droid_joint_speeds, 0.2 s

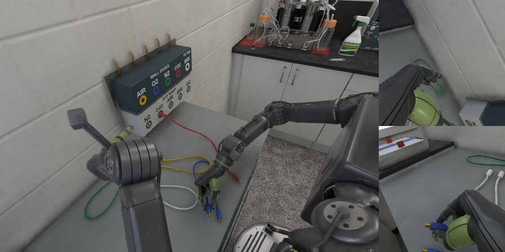R joints 60 10 -84 98 63 -37 57, 332 221 56, -50 53 -69, 73 68 0, 3, tips 15 33 124, 16 58 126, 6 45 63, -10 42 56, -22 41 51. L joints 59 70 -24 111 -111 82 -49, 532 361 342, 69 -62 -37, -37 -74 56, 96, tips 15 12 123, 21 -106 124, 4 -106 125, -13 -107 122, -28 -104 102. Torso joints 418. Base. Camera 158 482 694, 51 -55 -66, -76 -65 -4

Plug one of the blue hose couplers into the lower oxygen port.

[0.06, 0.27, 0.24, 0.27, 0.31, 0.04, 0.05, 1.00, 0.000, 0.000, 0.000, 0.000, 0.000, 0.000, 0.000, 0.000, 0.000, 0.000, 0.000, 0.000, 0.000, 0.000, 0.000, 0.00, 0.00, 0.00, 0.00, 0.00, 0.00, 0.00, 0.00, 0.000, 0.000, 0.000, 0.000, 0.000, 0.000, 0.000, 0.000, 0.000, 0.000, 0.000, 0.000, 0.000, 0.000, 0.000, 0.000, 0.000, 0.000, 0.00]
